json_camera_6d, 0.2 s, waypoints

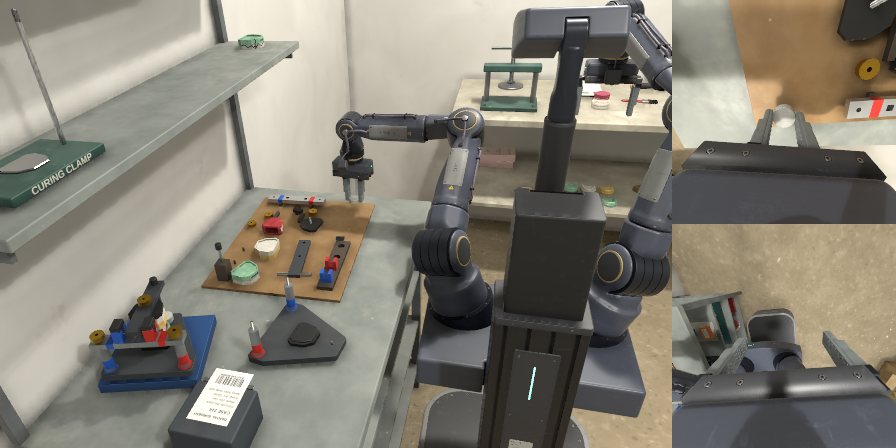R 667 -285 1292, 7 85 53, 96 8 -26, 110. L 56 -82 1548, 7 84 53, -92 -15 37, 31. Base. Camera 799, -7 -85 -53
{"right": {"position": [0.667, -0.285, 1.292], "rotation": [0.267, -0.524, 0.809, 0.961, 0.081, -0.264], "gripper": 0.110}, "left": {"position": [0.056, -0.082, 1.548], "rotation": [-0.392, 0.513, -0.764, -0.917, -0.152, 0.369], "gripper": 0.031}, "base": [0.000, 0.000, 0.000]}

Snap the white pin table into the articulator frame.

{"right": {"position": [0.666, -0.285, 1.292], "rotation": [0.266, -0.525, 0.809, 0.961, 0.082, -0.264], "gripper": 0.110}, "left": {"position": [0.055, -0.083, 1.548], "rotation": [-0.394, 0.512, -0.763, -0.916, -0.149, 0.373], "gripper": 0.022}, "base": [0.000, 0.000, -0.001]}
